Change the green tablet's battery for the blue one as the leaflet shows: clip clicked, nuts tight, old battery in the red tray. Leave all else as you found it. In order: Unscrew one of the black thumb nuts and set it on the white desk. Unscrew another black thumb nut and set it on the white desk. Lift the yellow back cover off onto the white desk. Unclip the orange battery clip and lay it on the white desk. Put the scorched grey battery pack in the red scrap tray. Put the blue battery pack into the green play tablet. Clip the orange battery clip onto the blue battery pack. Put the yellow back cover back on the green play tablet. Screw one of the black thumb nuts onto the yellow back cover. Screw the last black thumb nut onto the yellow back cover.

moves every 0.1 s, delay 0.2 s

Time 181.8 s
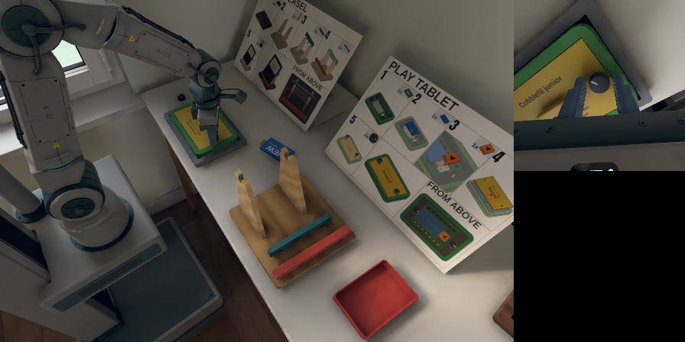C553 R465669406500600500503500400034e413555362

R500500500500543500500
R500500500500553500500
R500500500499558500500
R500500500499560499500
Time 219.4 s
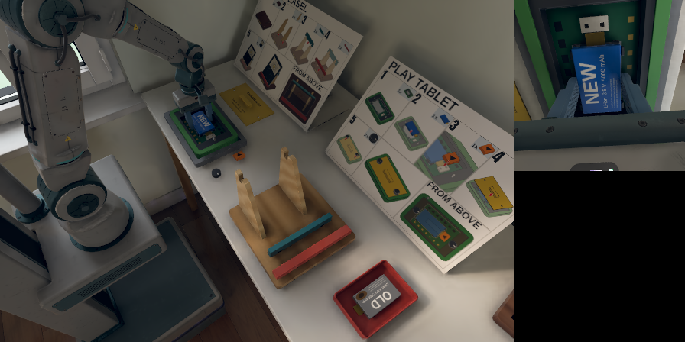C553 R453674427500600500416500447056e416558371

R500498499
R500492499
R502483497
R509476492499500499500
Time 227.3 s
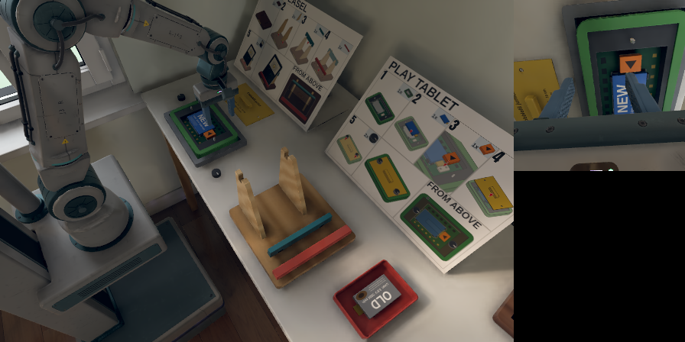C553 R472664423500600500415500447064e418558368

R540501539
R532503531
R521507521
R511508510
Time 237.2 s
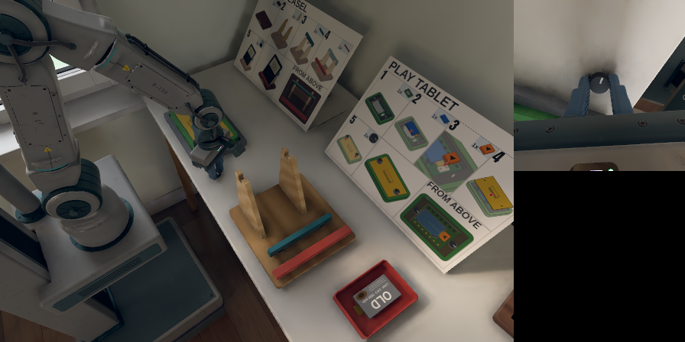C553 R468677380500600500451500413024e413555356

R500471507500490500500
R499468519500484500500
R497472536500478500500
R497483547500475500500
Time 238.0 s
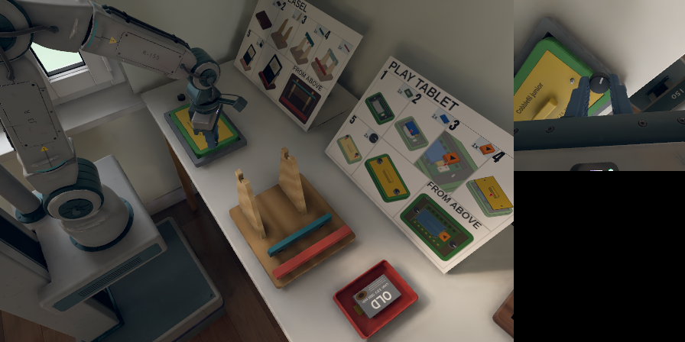C553 R466662400500600499490500401024e408554358

hold
R500501502
hold
hold
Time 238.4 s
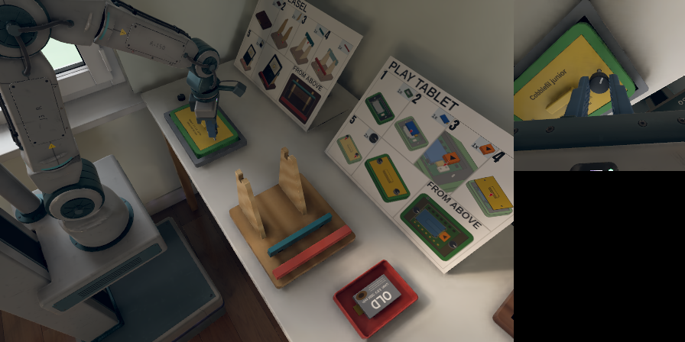C553 R465663406500600500498500400024e410554360

R501506499
R501512499
R501514499
R500511500
R500509500
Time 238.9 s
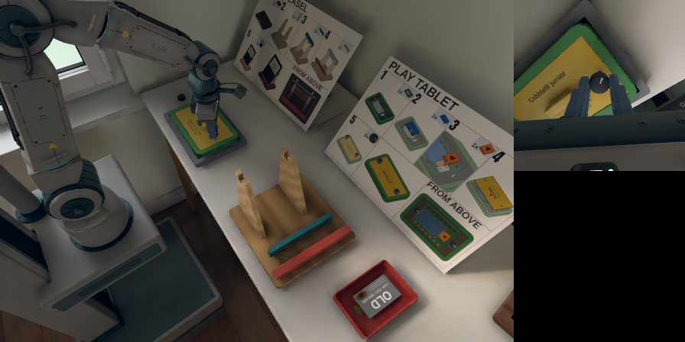C553 R466665406500600500497500400024e411555360

R500507500
R500504500
hold
hold
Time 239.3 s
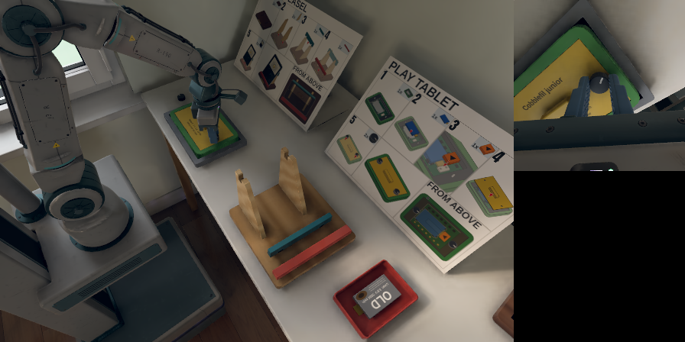C553 R466669406500600500497500400024e413555362

R500502500500518500500
R500502500500536500500
R500502500500551500500
R500502500500557500500
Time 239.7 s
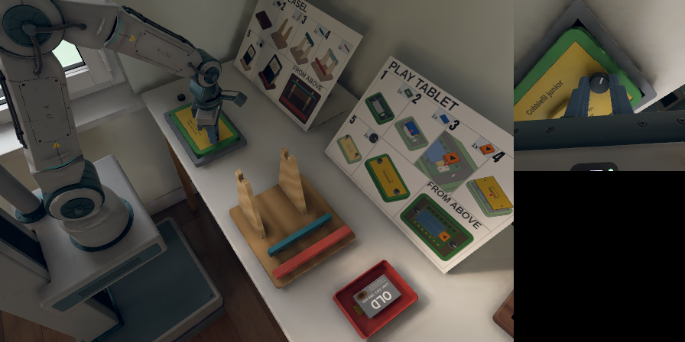C553 R466669406500600500482500402024e414555362

R500502500500561500500
R500502500500562500500
R500502500500562499500
R500502500499561499500
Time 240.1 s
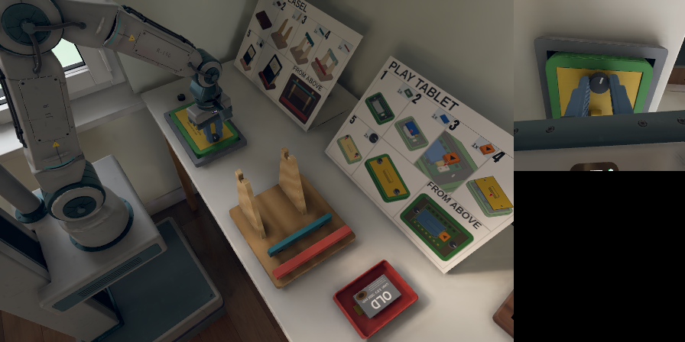C553 R466669406500600500412500452024e413555363

R500502500499561500500
R500502500500562500500
R500502500500562499500
R500502500500562499500
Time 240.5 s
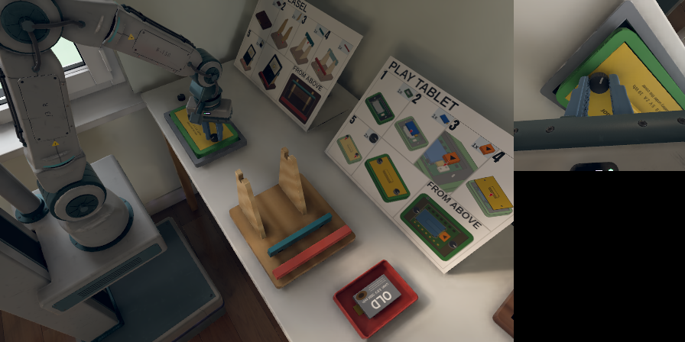C553 R466669406500600500406500534024e412555364

R500502500499561499500
R500502500499561499500
R500502500499562499500
R500502500500562500500
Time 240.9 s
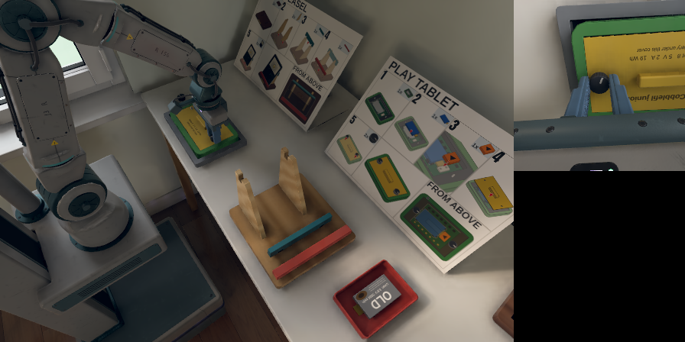C553 R466669406500600500453500588024e411555365

R500502500500562500500
R500502500500561500500
R500502500499561499500
R500502500499561499500
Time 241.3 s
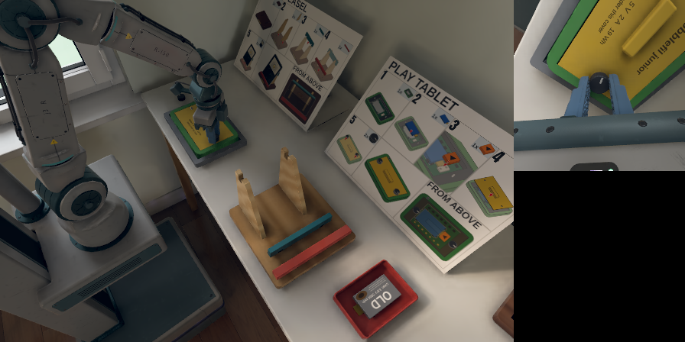C553 R466669406500600500536500593024e411555366

R500502500500562499500
R500502500500561500500
R500502500500556499500e496501507
R500502500500547499500
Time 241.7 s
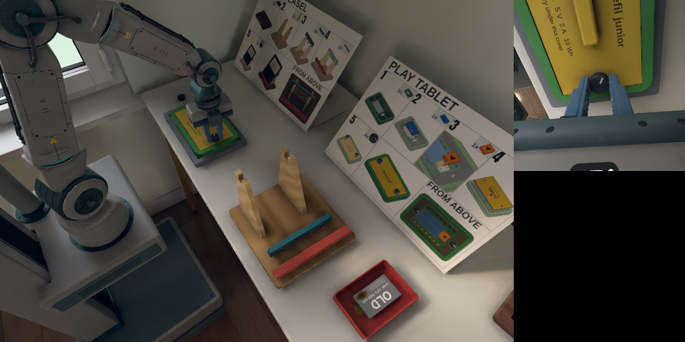C553 R466669406500600500597500526024e410556367

R500502500500529499500
R500502500500513500500
hold
hold
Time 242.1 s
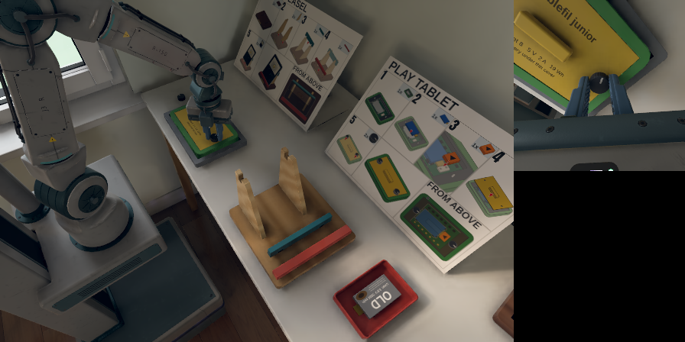C553 R466669406500600500598500481024e408556369

R500500500
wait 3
R500500500500500500510
hold
hold
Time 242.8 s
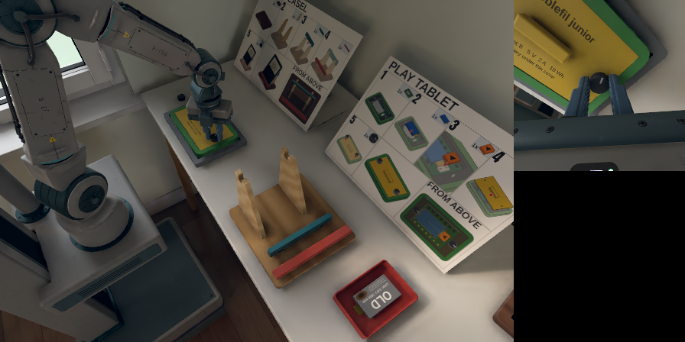C553 R466669406500600500598500481024e408556369

hold
R500500500500499500500
R500501500500485500500
R500502500500468500500
R500501500500453500500
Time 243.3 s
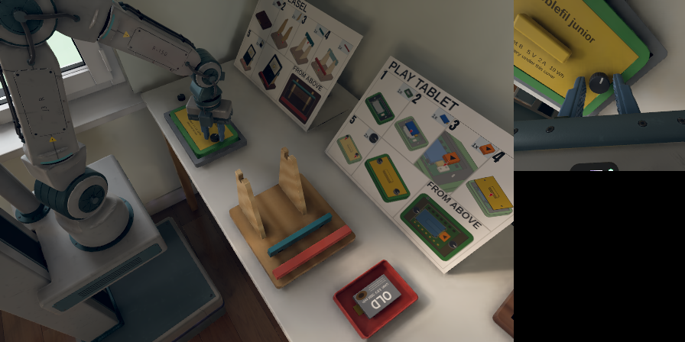C553 R466669406500600500598500481034e408556369

R500500500500445500500
R500500500500441501500
R500500499500439501500
R500500499500439501500
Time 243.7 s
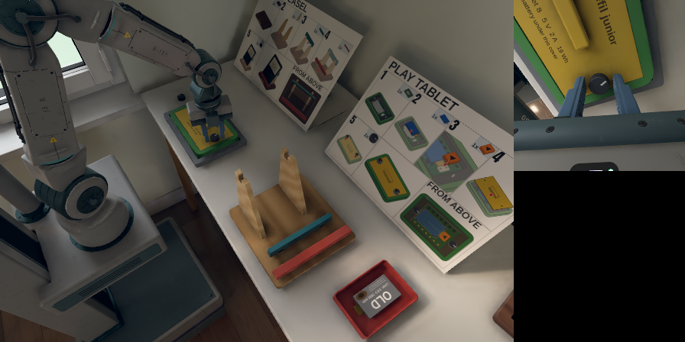C553 R466670407500600500593500538034e409556368

R500499500500439500500
R500500500500439501500
R500500500500439501500
R500500500500440501500
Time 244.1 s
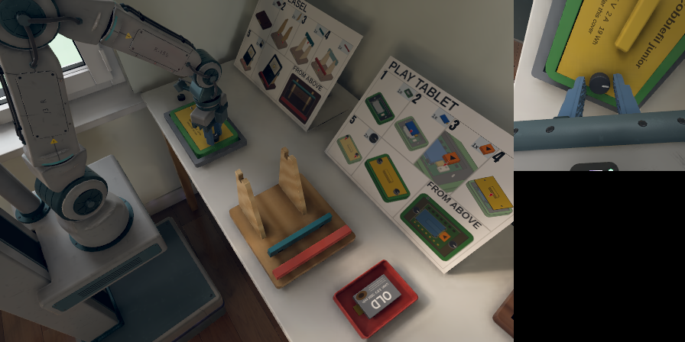C553 R466670406500600500533500594034e410556367

R500500500501440500500
R500500500501439501500
R500499499500439501500
R500499500500439500500
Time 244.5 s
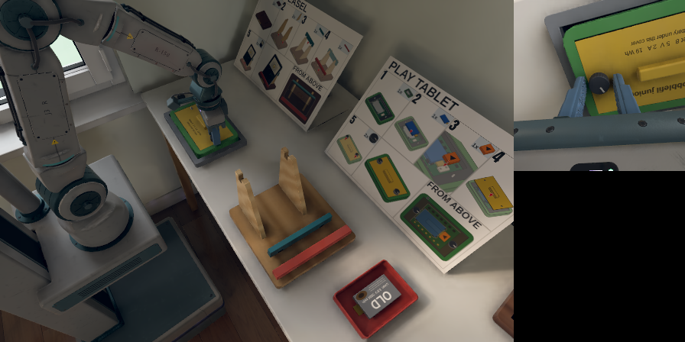C553 R466670406500600500451500587034e411556365

R500500500500440500500
R500500500500440500500
R500500500500439501500
R500499500500439501500
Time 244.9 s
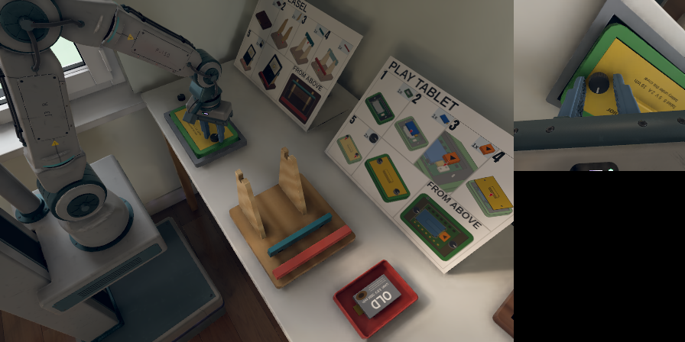C553 R466669406500600500402500521034e412555364

R500500500500439500500
R500500500501440500500
R500500499501440500500
R500499500500444501500
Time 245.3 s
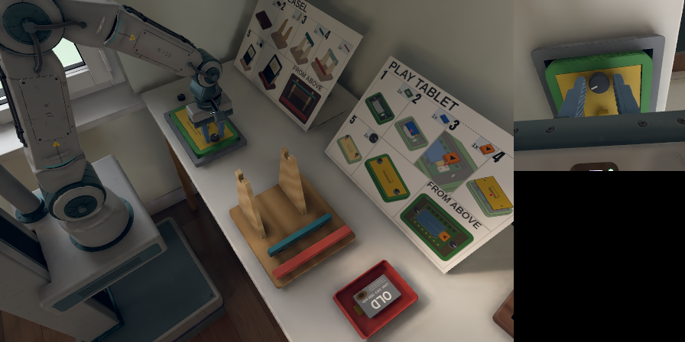C553 R466669406500600499420499441034e413555363

R500499500500451500500
R500500500500468500500
R500500499500486500500
R500500500
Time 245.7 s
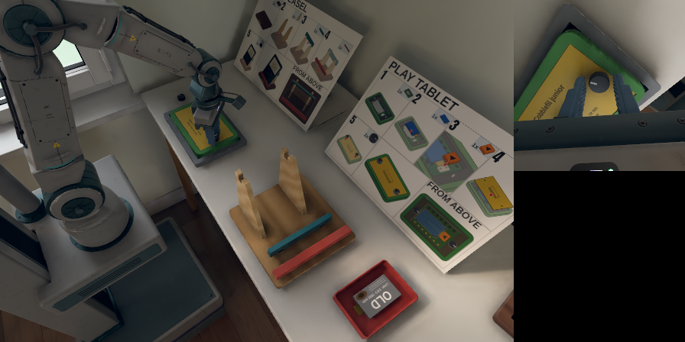C553 R466669406500600500491500400034e413555362

hold
R500500500500500500500
R500500500500500500466
hold
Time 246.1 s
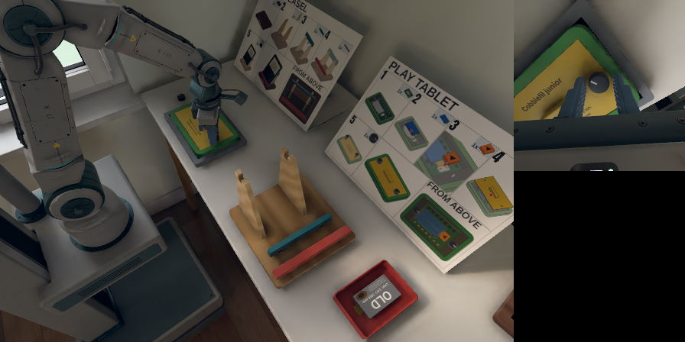C553 R466669406500600500497500400034e414555362

hold
hold
R500500500500507500500
R500500500500523500500
R500500500500539500500
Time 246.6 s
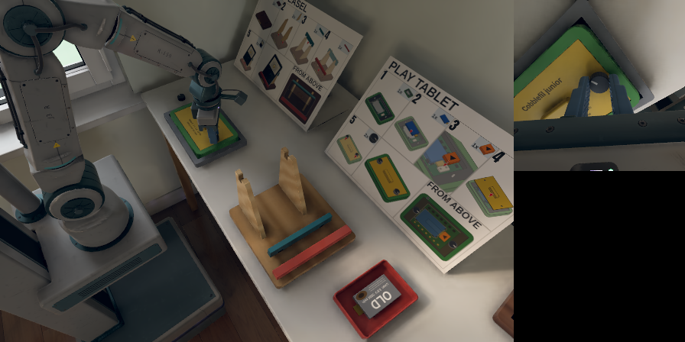C553 R466669406500600500497500400024e414555362

R500500500500552499500
R500500500500558499500
R500500500500560499500
R500500500500561500500
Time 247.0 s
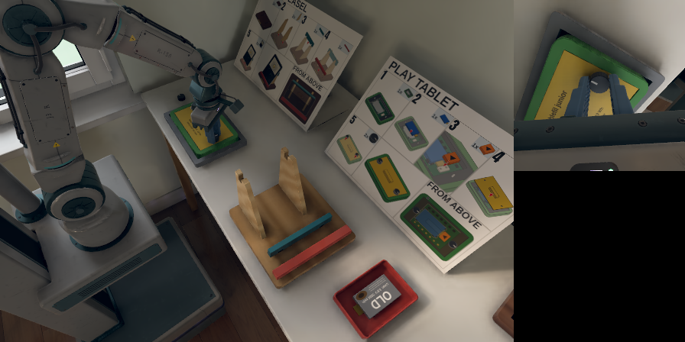C553 R466669406500600500442500418024e413555363

R500500500500561500500
R500500500500561499500
R500500500500560499500
R500500500500561499500
